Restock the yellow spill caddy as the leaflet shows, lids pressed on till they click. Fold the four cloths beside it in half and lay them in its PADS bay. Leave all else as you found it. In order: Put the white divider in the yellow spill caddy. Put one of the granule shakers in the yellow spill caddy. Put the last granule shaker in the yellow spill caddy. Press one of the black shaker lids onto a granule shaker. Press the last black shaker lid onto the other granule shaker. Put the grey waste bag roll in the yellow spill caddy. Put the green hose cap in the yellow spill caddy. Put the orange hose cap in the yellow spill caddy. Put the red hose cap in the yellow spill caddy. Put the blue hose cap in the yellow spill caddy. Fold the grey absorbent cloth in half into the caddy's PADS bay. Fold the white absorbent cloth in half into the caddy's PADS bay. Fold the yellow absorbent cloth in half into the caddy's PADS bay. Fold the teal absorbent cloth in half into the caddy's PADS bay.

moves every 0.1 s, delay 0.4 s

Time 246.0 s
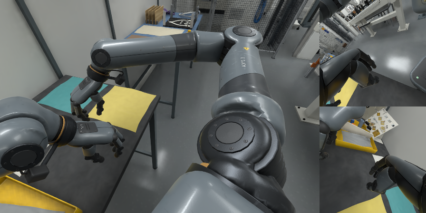C544 R443598337500600500415500448025t516526623i525567625m506568625r486568621e551542345 L465598300500600500415500448025t517474623i525433625m506432625r486433621e390535219 E451545

B500500418
B500500421
B500500423
B500500426
B500500430
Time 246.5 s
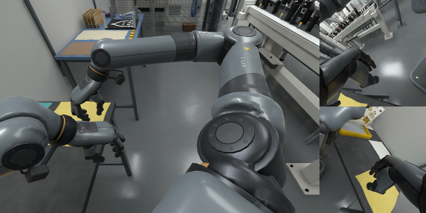C544 R443598337500600500415500448025t516526623i525567625m506568625r486568621e551542345 L465598300500600500414500449025t517474623i525433625m506432625r486433621e390536220 E451545

B500500434
B500500438
L499500499 B500500442
B500500448
B500500453
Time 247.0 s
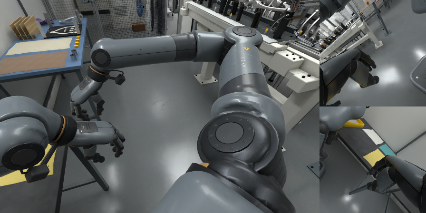C544 R443598337500600500415500448025t516526623i525567625m506568625r486568621e550542345 L465598300500600500414500449025t517474623i525433625m506432625r486433621e390536220 E451545

R499499499 B500500459
B500500464
B500500470
B500500476
B500500483
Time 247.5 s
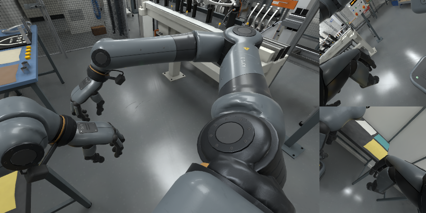C544 R443598337500600500415500448025t516526623i525567625m506568625r486568621e550542345 L465599300500600500414500449025t517474623i525433625m506432625r486433621e390536219 E451545

R499500499 L499499499500499500500 B500500489
hold
R499500499 B504500499
B513500500
B524500500
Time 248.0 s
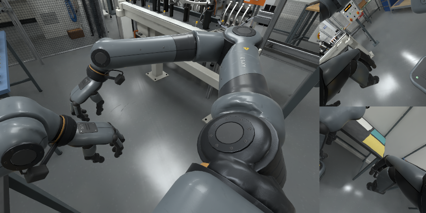C544 R443597337500600500415500448025t516526623i525567625m506568625r486568621e550542345 L465599300500600500414500449025t517474623i525433625m506432625r486433621e390536219 E451545

L497502503500500500500 B534500500
B543500500
B550500500
B556500500
B561500500
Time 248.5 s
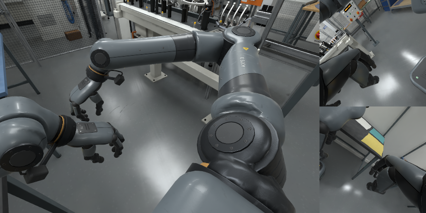C544 R442597337500600501415500448025t516526623i525567625m506568625r486568621e549542346 L464598300500600500415500448025t517474623i525433625m506432625r486433621e389536220 E451545

B565500500
B566500499
B565500499
B562500499
B557500500
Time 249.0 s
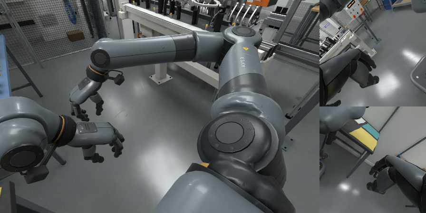C544 R442597337500600500415500448025t516526623i525567625m506568625r486568621e550542346 L464598300500600500415500448025t517474623i525433625m506432625r486433621e390535220 E451545

B551500500
B545500500
B536500499
B526500499
B516500500
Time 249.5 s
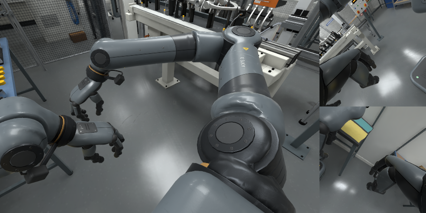C545 R443598337500600500415500448025t516526623i525567625m506568625r486568621e551542345 L465599300500600500415500448025t517474623i525433625m506432625r486433621e390535219 E451545

hold
B500500504
B499500510
B500500518
B500500525
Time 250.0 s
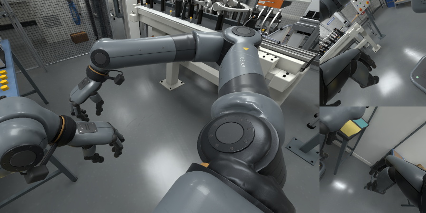C545 R443598337500600500415500448025t516526623i525567625m506568625r486568621e551542345 L465599300500600500415500448025t517474623i525433625m506432625r486433621e391535219 E451545

R498501500 B500500531
L499500499 B500500537
B500500543
R500499499 B500500548
B500500553
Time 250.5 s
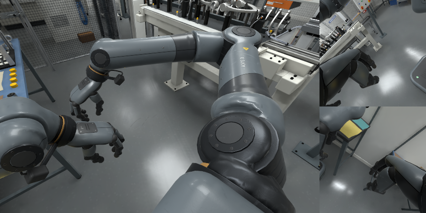C544 R442597337500600500415500448025t516526623i525567625m506568625r486568621e550542345 L464598300500600500415500448025t517474623i525433625m506432625r486433621e390535219 E451545

B500500558
R499500499 B500500563
L500499499 B500500567
B500500571
L499500499 B500500574
